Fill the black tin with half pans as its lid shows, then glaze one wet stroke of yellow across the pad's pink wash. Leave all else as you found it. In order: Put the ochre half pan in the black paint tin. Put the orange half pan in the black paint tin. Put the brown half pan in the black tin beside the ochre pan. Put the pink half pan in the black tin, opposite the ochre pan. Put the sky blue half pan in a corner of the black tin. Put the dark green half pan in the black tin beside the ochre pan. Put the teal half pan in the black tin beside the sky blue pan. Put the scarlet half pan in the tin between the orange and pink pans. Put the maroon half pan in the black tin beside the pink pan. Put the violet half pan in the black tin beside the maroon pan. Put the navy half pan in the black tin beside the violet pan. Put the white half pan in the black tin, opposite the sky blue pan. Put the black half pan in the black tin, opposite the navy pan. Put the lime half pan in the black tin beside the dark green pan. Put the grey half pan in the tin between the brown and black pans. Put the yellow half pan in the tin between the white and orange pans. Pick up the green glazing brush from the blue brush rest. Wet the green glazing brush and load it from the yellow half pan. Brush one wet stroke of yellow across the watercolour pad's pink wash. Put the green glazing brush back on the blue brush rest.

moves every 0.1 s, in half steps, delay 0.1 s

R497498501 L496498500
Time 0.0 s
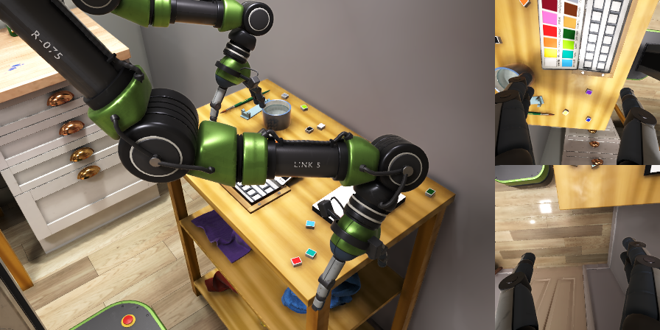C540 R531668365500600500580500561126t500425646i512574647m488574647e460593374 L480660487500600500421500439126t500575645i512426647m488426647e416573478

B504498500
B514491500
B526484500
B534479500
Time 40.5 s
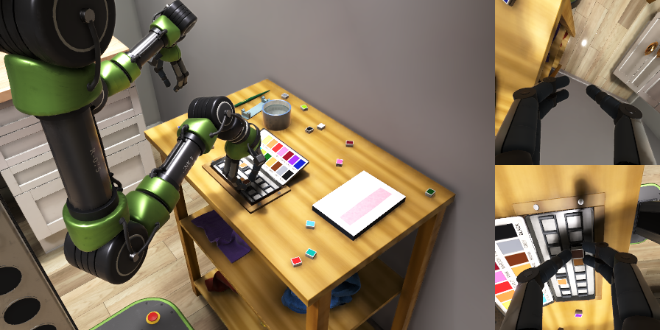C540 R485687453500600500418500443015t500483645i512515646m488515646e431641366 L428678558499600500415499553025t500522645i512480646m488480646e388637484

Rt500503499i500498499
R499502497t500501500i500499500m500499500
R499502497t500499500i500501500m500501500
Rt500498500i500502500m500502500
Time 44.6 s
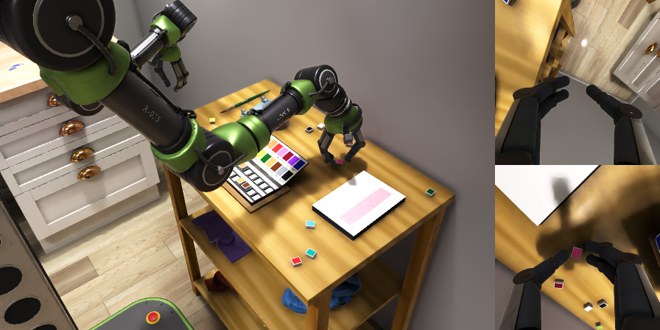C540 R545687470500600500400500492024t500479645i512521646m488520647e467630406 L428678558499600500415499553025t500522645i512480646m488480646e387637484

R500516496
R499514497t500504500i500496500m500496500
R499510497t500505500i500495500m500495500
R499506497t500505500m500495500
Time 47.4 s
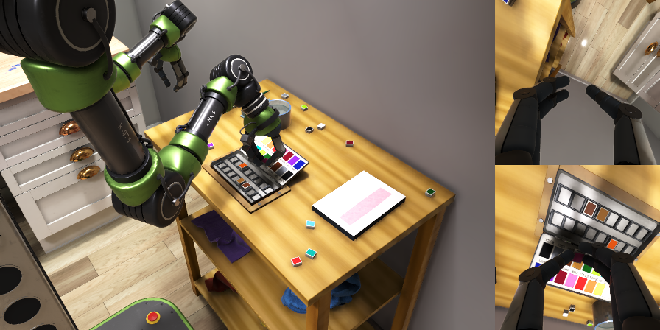C540 R493682462501600500412500548008t500486645i512510645m488514647e443640391 L428678558499600500415499553025t500522645i512480646m488480646e387637484

R472518494
R486514497
R495510497
R499506497
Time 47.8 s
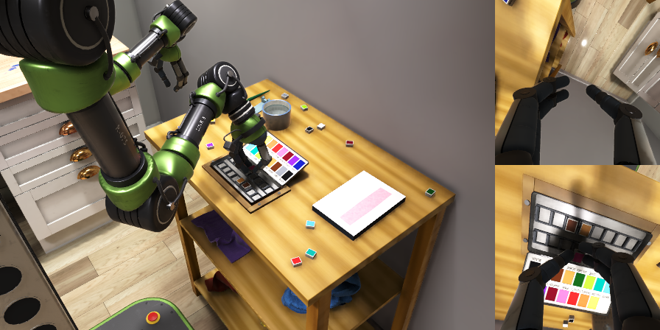C540 R488685461500600500415500552008t500486645i512510645m488514647e442640390 L428678558499600500415499553025t500522645i512480646m488480646e388637484

hold
R501502498t500502500m500494498
hold
hold
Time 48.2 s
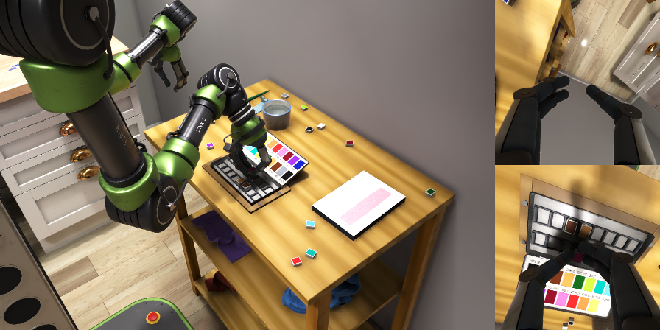C540 R488686461500600500415500552009t500486645i512510645m488513647e442640390 L428678558499600500415499553025t500522645i512480646m488480646e387637484

hold
R499502497500502500500
R500506496500504500500
R500508496
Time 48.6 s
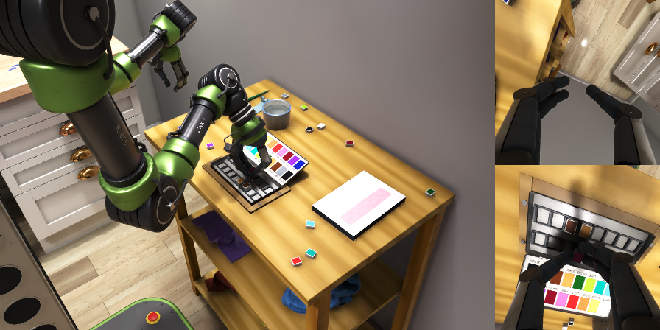C540 R488686461500600500415500552009t500486645i512510645m488513647e442640390 L428678558499600500415499553025t500522645i512480646m488480646e387637484

R499508497500504500500
R499506497
R498504499m500496498
R499504497t500501500m500499500
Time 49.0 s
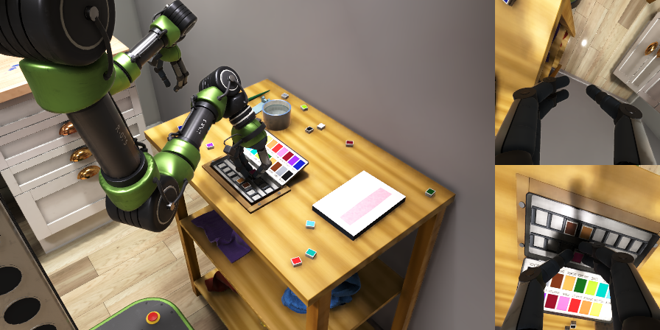C540 R488688461500600500416500554009t500486645i512510645m488513647e442640391 L428678558499600500415499553025t500522645i512480646m488480646e387637484

Rt500499500i500501500m500501500
Rt500498500i500503500m500502500
Rt500496500i500504500m500504500
Ri500504500
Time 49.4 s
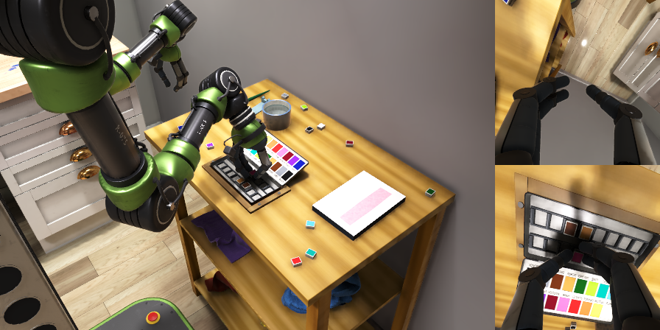C540 R488688461500600500416500554012t500484646i512512645m488514647e442640391 L428678558499600500415499553025t500522645i512480646m488480646e387637484

Rm500504500
Rm500504501
R498500499m500504501
Ri500501501m500501501
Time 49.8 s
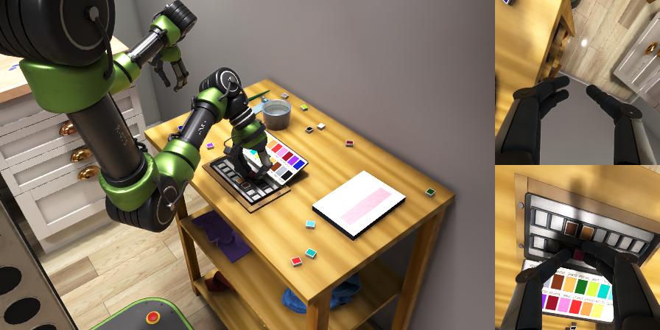C540 R488689461500600500416500554018t500481646i512515645m488518647e442640390 L428678558499600500415499553025t500522645i512480646m488480646e387637484

Ri500502501m500500499
R498500499
Rm500499500
Ri500501500
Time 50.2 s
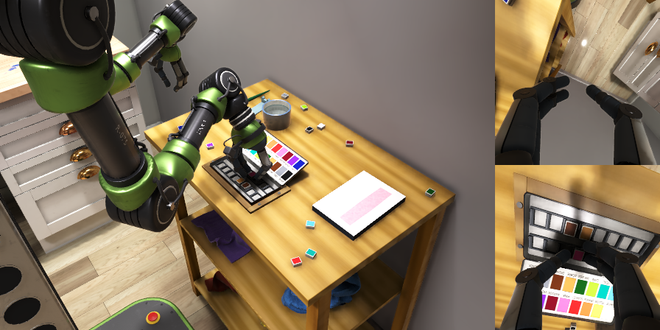C540 R488689461500600500416500554019t500481646i512517646m488518646e442640391 L428678558499600500415499553025t500522645i512480646m488480646e387637484

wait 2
R500490500
R501482498t500497500i500503501m500503500
R503476495500498500500
R507474486500496500500i500503500
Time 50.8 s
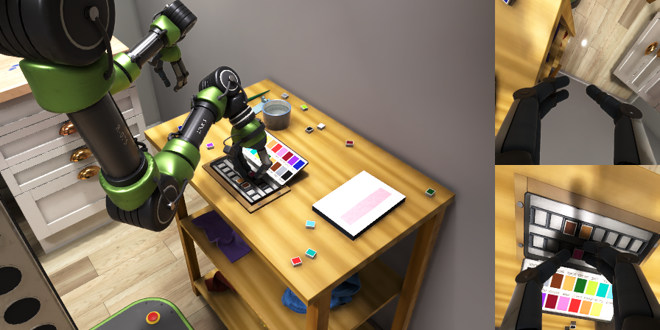C540 R488687461500600500416500554022t500480646i512518647m488519647e442640391 L428678558499600500415499553025t500522645i512480646m488480646e387637484

R518478471500490500500
R532484453500486500500
R548492430501478498500
R560496412501472498500
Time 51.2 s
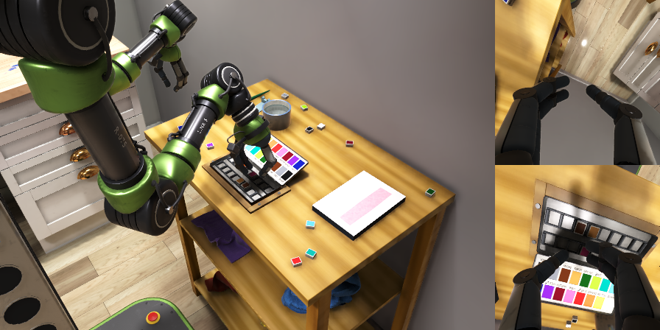C540 R492684456500600500413500549025t500478646i512520647m488521647e441641386 L428678558499600500415500553025t500522645i512480646m488480646e387637484

R572500398500466500500
R578500392500462500500
R580502388500462500500
R579502390501462498500
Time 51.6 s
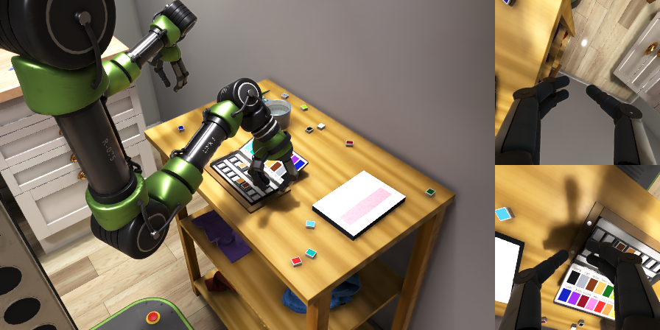C540 R505684439499600500405499530025t500478646i512521646m488521647e436642375 L428678558499600500415500553025t500522645i512480646m488480646e387637484

R571504400501466498500
R562504413499470497500
R547508432499478497500
R534508453499484497500
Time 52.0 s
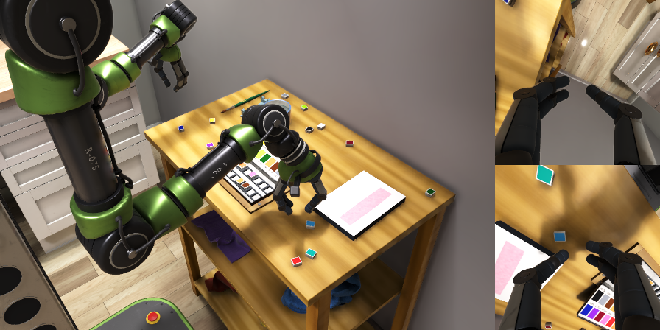C540 R517685422499600500401499510025t500478646i512521646m488521647e432642372 L428678558499600500415499553025t500522645i512480646m488480646e387637484

R519512474
R507512488
R500510496
R498506499
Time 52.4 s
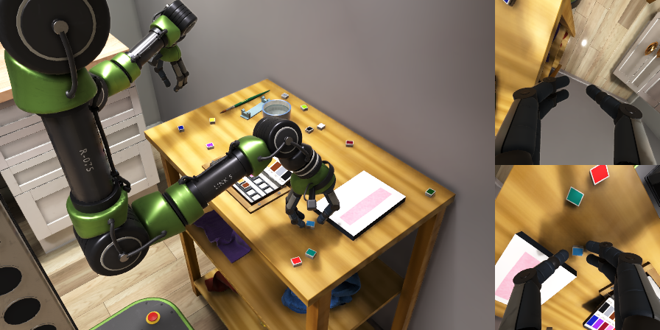C540 R521686418500600500400500505025t500478646i512521646m488521647e431642372 L428678558499600500415499553025t500522645i512480646m488480646e388637484

hold
hold
hold
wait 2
R498508499
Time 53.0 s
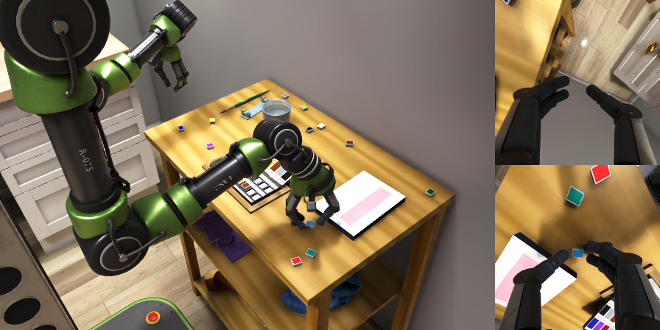C540 R521687418500600500400500505025t500478646i512521646m488521647e431642371 L428678558499600500415499553025t500522645i512480646m488480646e388637484

R497514501
R497518501
R498516499t500505499i500496500m500495499
Rt500506500i500495500m500494500
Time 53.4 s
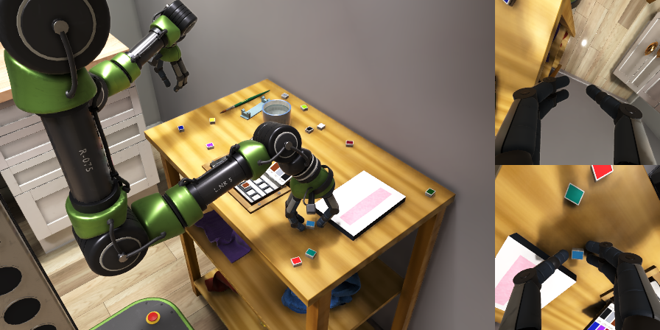C540 R521690418500600500400500505025t500478646i512521646m488520647e431642371 L428678558499600500415499553025t500522645i512480646m488480646e388637484

R499506497m500494500
R498502499t500504500i500495500m500496500
Rt500503499i500498500m500497499
Rt500504498i500498499m500496498
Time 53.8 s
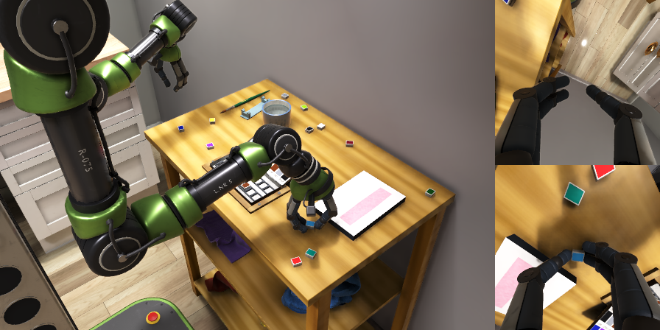C540 R521691418500600500400500505015t500483646i512515647m488516647e431642371 L428678558499600500415499553025t500522645i512480646m488480646e388637484

hold
Rt500504499i500498499m500495499
hold
R499494497
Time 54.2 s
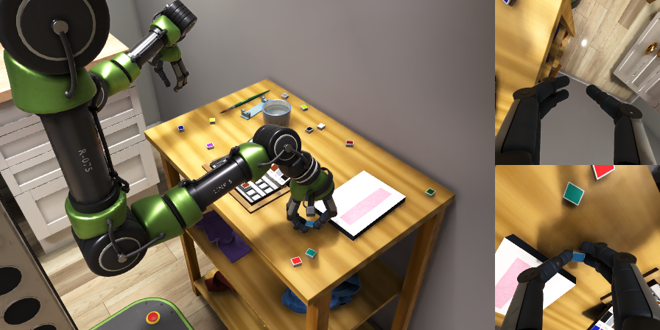C540 R520691418500600500400500505012t500485645i512513646m488515647e431642371 L428678558499600500415499553025t500522645i512480646m488480646e388637484

R498486499
R496476503500498500500
R490472510500494500500
R477474522500488500500
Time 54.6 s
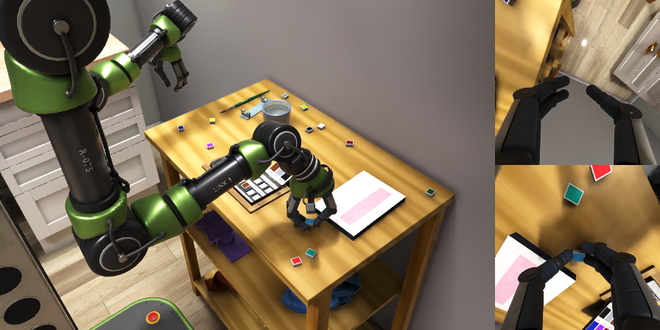C540 R520688418500600500400500504012t500485645i512513645m488516647e431642371 L428678558499600500415499553025t500522645i512480646m488480646e388637484

R462480538500482500500
R444484559502472501500
R428486575502464501500
R418488586502458501500
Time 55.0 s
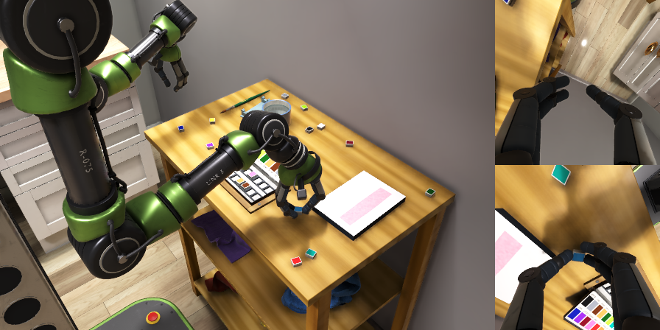C540 R512685428500600500401500489012t500485645i512513645m488516647e430641369 L428678558499600500415499553025t500522645i512480646m488480646e388637484

R413488592500454500500
R412490594500454500500
R411492595502454501500
R411492595502454501500
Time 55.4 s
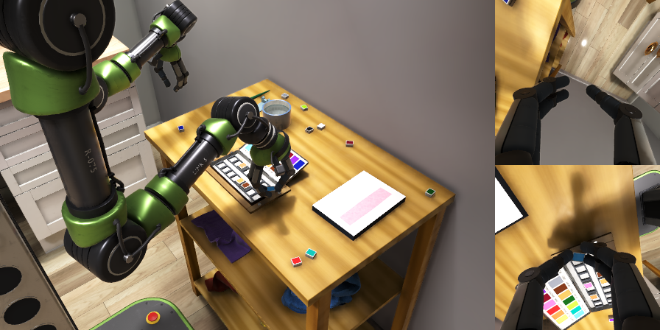C540 R497683444500600499407500462012t500485645i512513645m488516647e431641368 L428678558499600500415499553025t500522645i512480646m488480646e388637484

R411494595502454501500
R410496597502452501500
R413500596502454501500
R420504587502458501500
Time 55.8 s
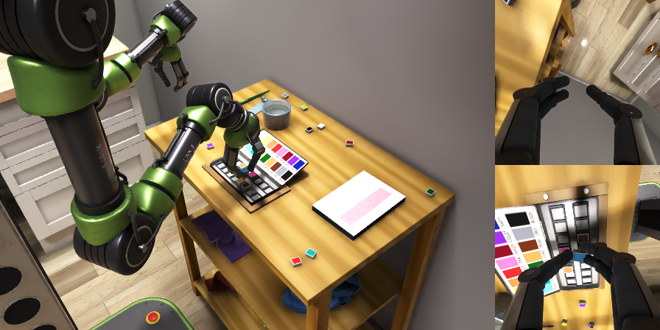C540 R481682461501600500422500438012t500485645i512513645m488516647e435642372 L428678558499600500415499553025t500522645i512480646m488480646e388637484

R430508576501464503500
R445510557501472503500
R461512540502480501500
R477512522502488501500
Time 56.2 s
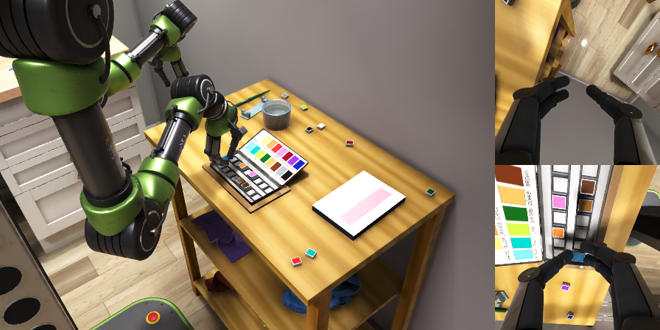C540 R471684472500600499434500425012t500485645i512513645m488516647e436642376 L428678558499600500415499553025t500522645i512480646m488480646e388637484

R491512509
R497510501
hold
hold
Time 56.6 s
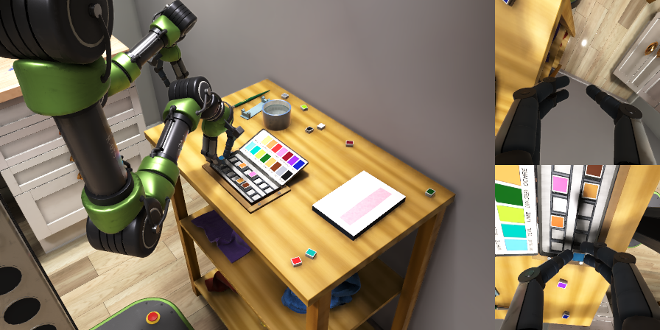C540 R470686474500600500437500423012t500485645i512513645m488516647e436642377 L428678558499600500415499553025t500522645i512480646m488480646e387637484

R499502497m500494498
hold
R499500497
hold
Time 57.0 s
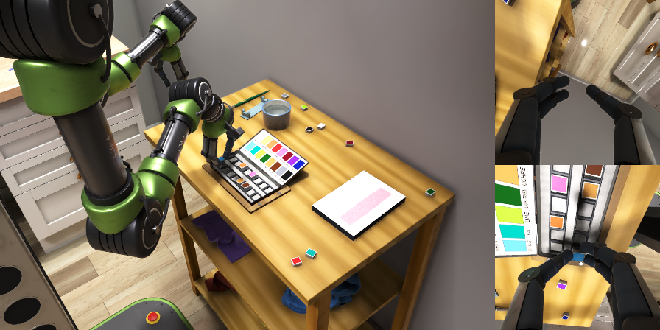C540 R470686474500600500436500423012t500485645i512513645m488515647e436642377 L428678558499600500415499553025t500522645i512480646m488480646e388637484

hold
hold
hold
R500498496
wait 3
R502500501500502500500
hold
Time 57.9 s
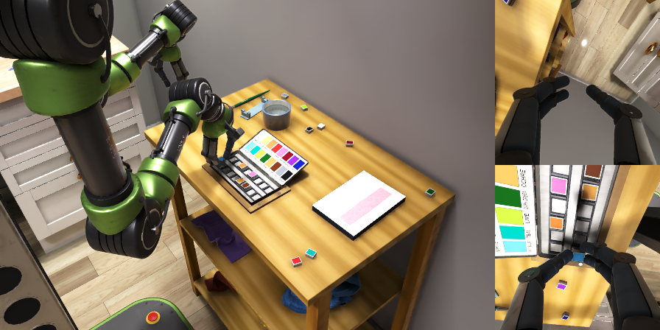C540 R470686474500600500436500423012t500485645i512513645m488515647e436642377 L428678558499600500415499553025t500522645i512480646m488480646e388637484

R502504501
R501506498500502500500
R501508498
R501508498
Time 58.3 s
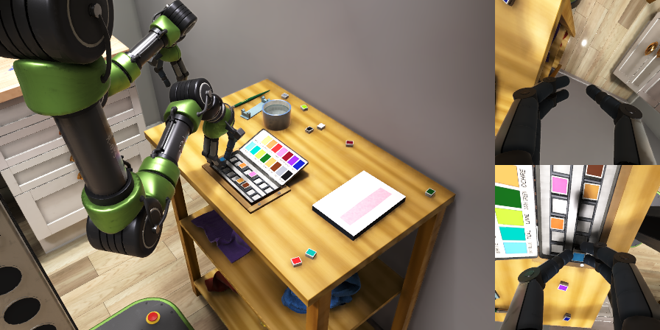C540 R470687474500600500435500424012t500485645i512513645m488515647e437642378 L428678558499600500415499553025t500522645i512480646m488480646e388637484

hold
R498504499t500502499m500495498
R498502499t500501500m500498499
R499502497t500499500i500501500m500501500
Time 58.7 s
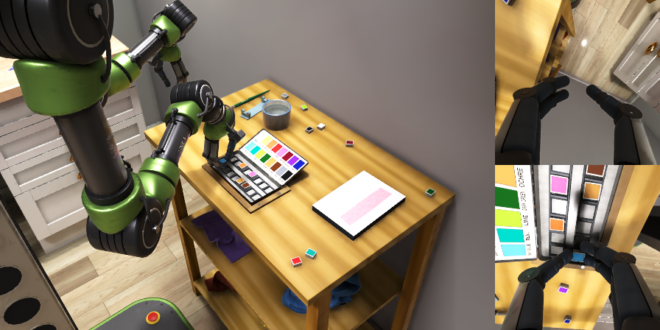C540 R470688474500600500435500424012t500485645i512513645m488515647e437642378 L428678558499600500415499553025t500522645i512480646m488480646e388637484

Rt500498500i500503500m500502500
R499500497t500497500i500504500m500503500
Rt500497500m500503500
Rt500497500i500503500m500503500
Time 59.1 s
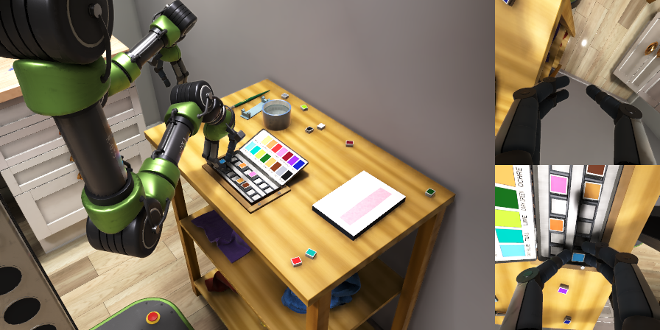C540 R470689474500600500435500424018t500482645i512516645m488518647e437642377 L428678558499600500415499553025t500522645i512480646m488480646e388637484

hold
R499498497
R499492497m500503500
R499484497t500499500i500501501m500504500
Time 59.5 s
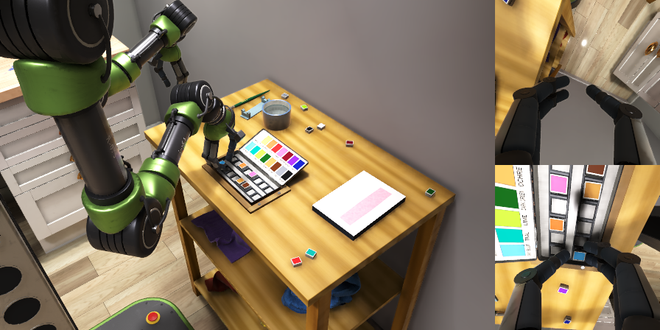C540 R470688474500600500435500424021t500480645i512517645m488519647e437642378 L428678558499600500415499553025t500522645i512480646m488480646e388637484

R504476497
R512472495501502498500i500502501m500501500
R531472489499506497500m500499500
R550476483499510497500
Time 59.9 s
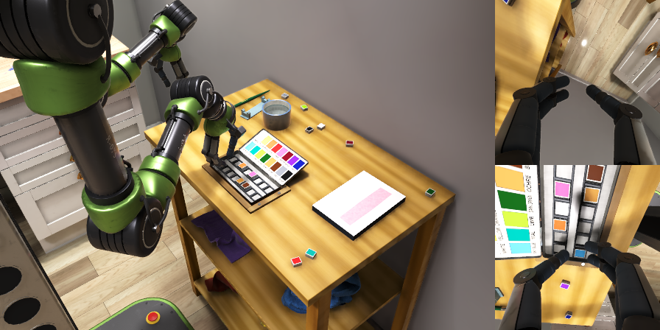C540 R472684473500600500434500425024t500479645i512519646m488522647e437642378 L428678558499600500415499553025t500522645i512480646m488480646e388637484

R576478477496514498500i500501500
R596478472496516498500i500501500m500499500
R613476467496520495500
R622478463496522495500
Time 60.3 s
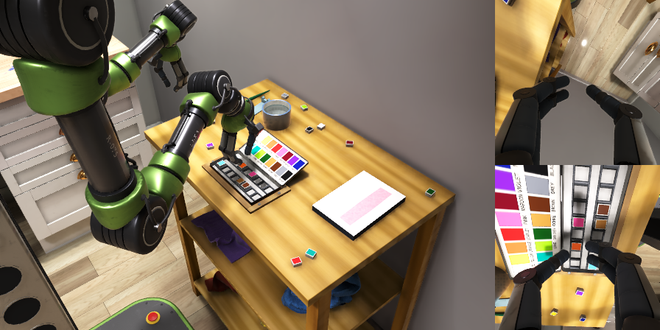C540 R488680469501600498428500431024t500479645i512520647m488521647e439641381 L428678558499600500415500553025t500522645i512480646m488480646e388637484

R625480460494524494500
R627480461494524494500
R626482463495522493500
R627486461494522494500
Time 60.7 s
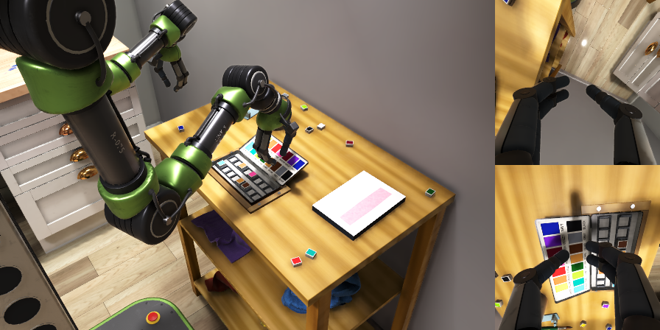C540 R510677463503600494419499442024t500479645i512520647m488521647e445640387 L428678558499600500415499553025t500522645i512480646m488480646e387637484

R627492461494522494500
R627496461494524494500
R627502461494524494500
R627506461496524495500
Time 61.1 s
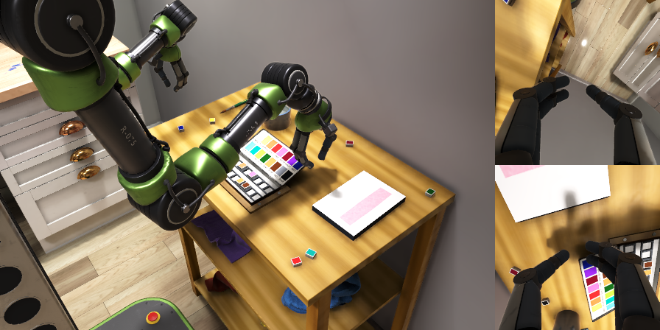C540 R533677456505599490411500454024t500479645i512520647m488521647e454638393 L428678558499600500415499553025t500522645i512480646m488480646e387637484

R627508461495522497500
R627510461495522497500
R627512461493522496500
R627514461494524494500
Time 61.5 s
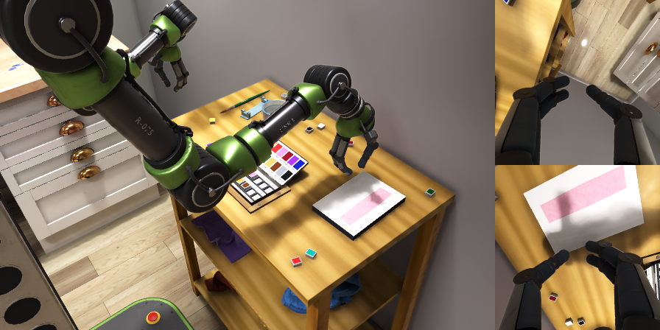C540 R555679449504599486406499467024t500479645i512520647m488520647e468633399 L428678558499600500415499553025t500522645i512480646m488480646e387637484

R627514461494524494500
R622514463495522497500
R611512466495520497500
R596510469495518497500
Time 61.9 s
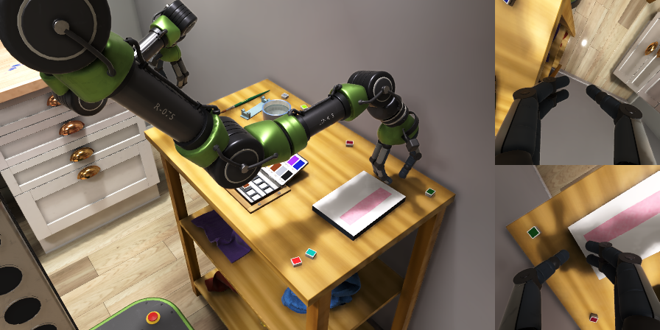C540 R577682443503598482402499480024t500479645i512520647m488520647e484623404 L428678558499600500415499553025t500522645i512480646m488480646e387637484

R573510478496514498500
R551510484496510498500
R527510492
R509510496
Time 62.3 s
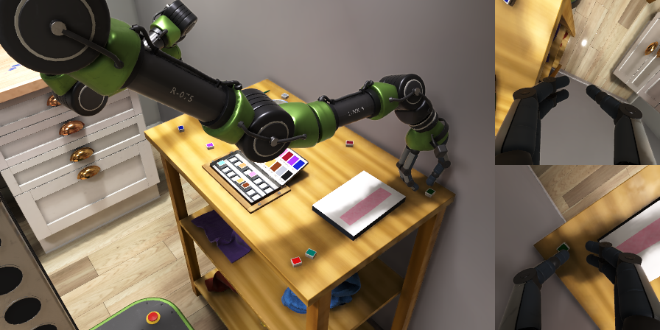C540 R588684440502598479401499487024t500479645i512520647m488520647e495613407 L428678558499600500415499553025t500522645i512480646m488480646e387637484

hold
R498504499
hold
hold
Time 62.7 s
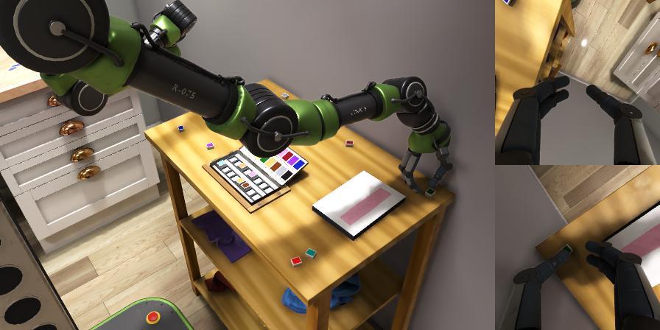C540 R588685440502598479401500487024t500479645i512520647m488520647e495613408 L428678558499600500415499553025t500522645i512480646m488480646e387637484

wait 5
R496498498
hold
hold
R496496498
hold
hold
R496506498
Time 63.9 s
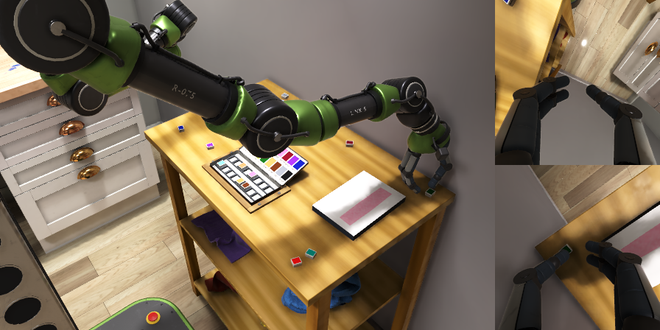C540 R588685440503598479401500487024t500479645i512520647m488520647e495613408 L428678558499600500415499553025t500522645i512480646m488480646e387637484

R496514498
R497518496
R499514497
R499508497
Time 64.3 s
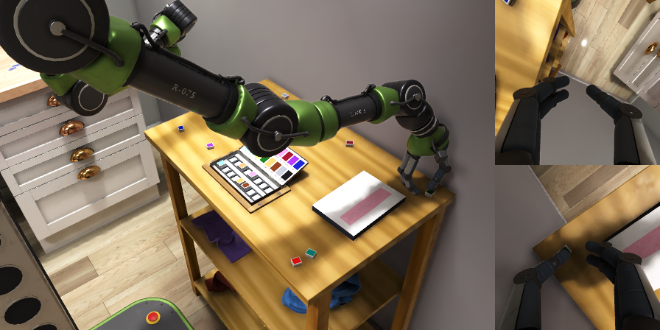C540 R588688440503598479401500487024t500479645i512520647m488520647e495612408 L428678558499600500415499553025t500522645i512480646m488480646e387637484

R496504498t500499500
R491504495
R489504492
R483504489
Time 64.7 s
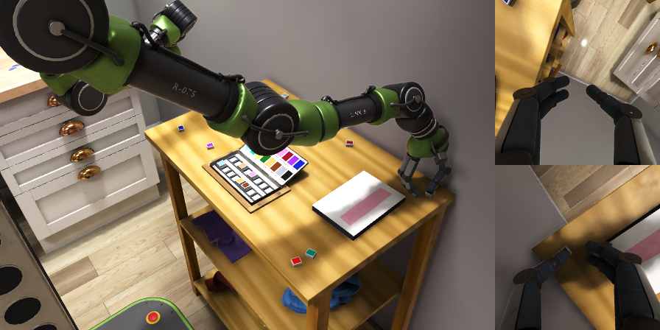C540 R588688439503598479401500487024t500479645i512520647m488520647e495613408 L428678558499600500415499553025t500522645i512480646m488480646e387637484

R482504486
Rt500499501
hold
hold
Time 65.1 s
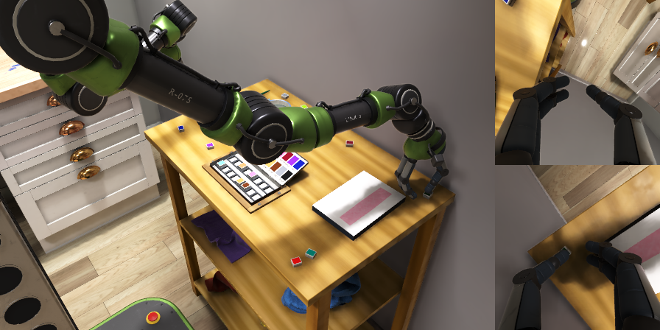C540 R586688438503598479401501487024t500479645i512520647m488520647e493616406 L428678558499600500415499553025t500522645i512480646m488480646e387637484

R496504495
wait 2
R496500495
R496496495502500501500t500499501
R499490497504500502500
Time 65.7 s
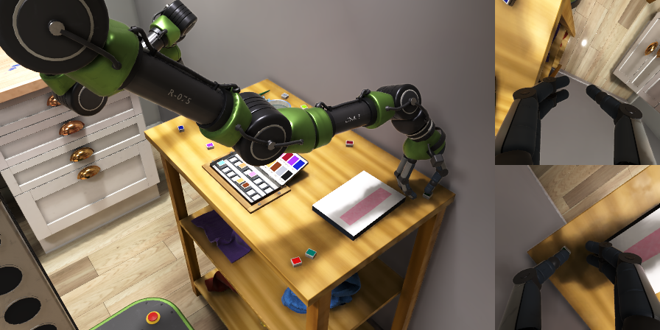C540 R586688438503598479401500487025t500478646i512520647m488520647e492616406 L428678558499600500415499553025t500522645i512480646m488480646e387637484

R504484500510498503500t500499500
R514480503517498502500
R520482504526496502500t500501499
R520490504528496503500
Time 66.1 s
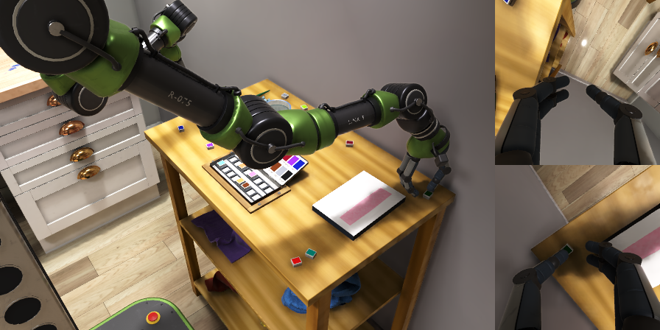C540 R587686438502599486401500486026t500477646i512520647m488520647e492616405 L428678558499600500415499553025t500522645i512480646m488480646e387637484

R520498501525496504500
R512506502517498502500
R504510500
R500508500
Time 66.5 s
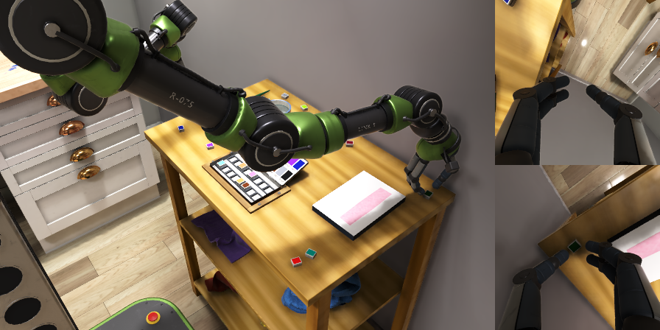C540 R591686439500600500401500484025t500478645i512520647m488520647e495615401 L428678558499600500415499553025t500522645i512480646m488480646e387637484

R498504499
R496502498
hold
hold
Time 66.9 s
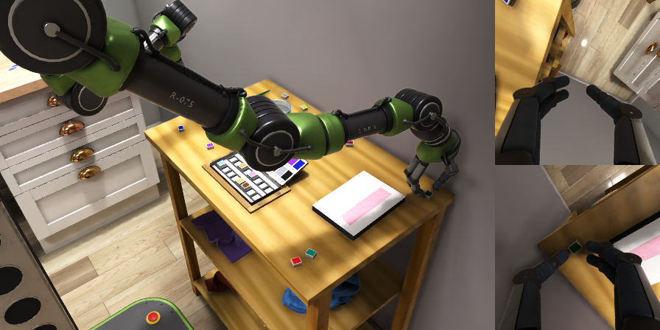C540 R591687439500600500401500484025t500478645i512520647m488520647e495615401 L428678558499600500415499553025t500522645i512480646m488480646e387637484

R498498499
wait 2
R500500500500496500500
R502502501500492500500
R502506501500492500500
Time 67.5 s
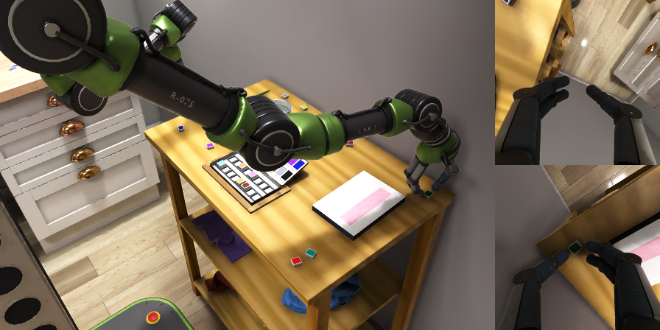C540 R591688440500600500402500482025t500478645i512520647m488520647e496615402 L428678558499600500415499553025t500522645i512480646m488480646e387637484

R500510500
R498512499
R498510499
R496508498
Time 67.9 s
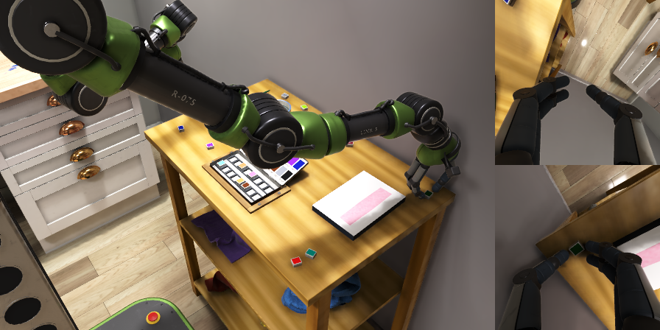C540 R591690440500600500402500480025t500478645i512520647m488520647e497614402 L428678558499600500415499553025t500522645i512480646m488480646e387637484

R496504498t500504500i500496500m500496500
R496502498t500505500i500495500m500495500
R498502499i500495500m500495500
Rt500505500i500495500m500495500
